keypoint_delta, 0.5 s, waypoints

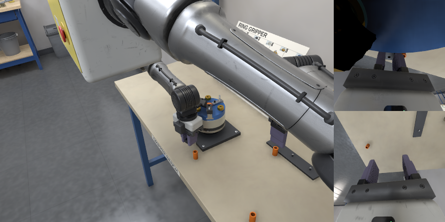R 251 469 516, 1 100 0, 86 -1 50, 60. L 8 644 728, 1 100 -1, 66 -1 -75, 20. Base. Camera 698, -7 58 82, 99 11 0

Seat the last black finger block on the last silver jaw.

R500500500 L510392509486501517513500488 B500500500
